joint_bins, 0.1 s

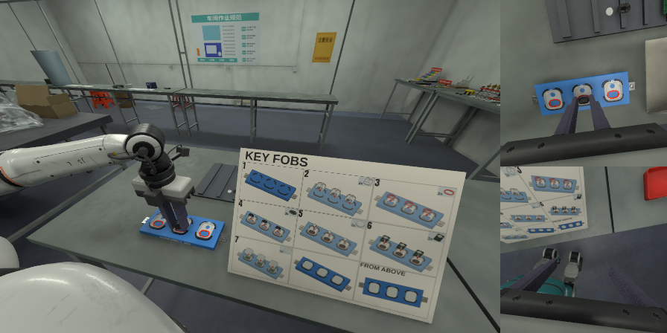R joints 130 51 -88 119 -50 106 -106, 300 -200 1072, 0 0 -100, 0 -100 0, 128. L joints 119 95 -115 134 -88 95 58, 291 377 858, 0 0 -100, 32 -95 0, 27. Torso joints 276. Base. Camera 145 47 1263, 70 44 -57, 53 -85 0

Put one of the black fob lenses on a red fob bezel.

128 128 128 128 128 128 128 255 127 128 128 128 127 127 130 51 128 128 128 128
